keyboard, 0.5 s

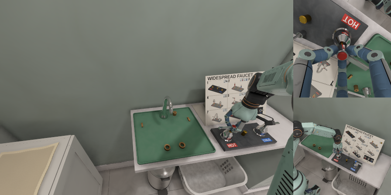R 430 492 376, 0 100 0, -99 0 -16, 16, tips 0 -17 146, 14 10 146, -12 7 145. Base. Camera 604, 0 63 78, 100 0 0

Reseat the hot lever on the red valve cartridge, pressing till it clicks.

> r10 x1 thumb 0 7 -6 index -6 -5 -8 middle 7 -4 -8
